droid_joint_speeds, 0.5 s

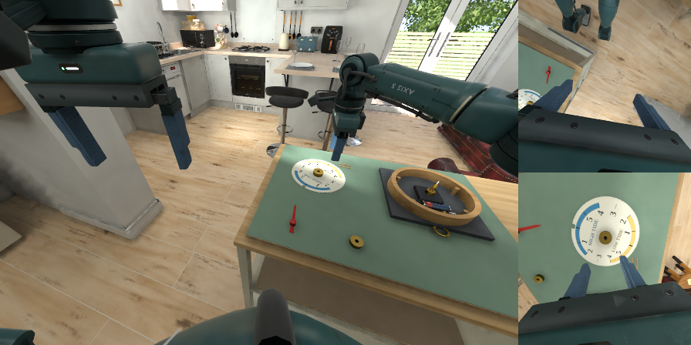R joints 99 26 -92 62 -84 96 -45, 584 -187 114, -1 0 -100, 99 -16 -1, 54. L joints 112 45 -66 117 -55 115 -96, 307 174 270, 0 0 -100, 0 100 0, 110. Torso joints 360. Base. Camera 115 5 409, 77 4 -64, 6 -100 0

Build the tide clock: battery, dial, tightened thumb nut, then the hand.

[-0.15, -0.15, -0.03, -0.15, -0.06, -0.15, -0.04, 0.51, 0.00, 0.00, 0.00, 0.00, 0.00, 0.00, 0.00, 0.00, 0.000, 0.000, 0.000, 0.000]
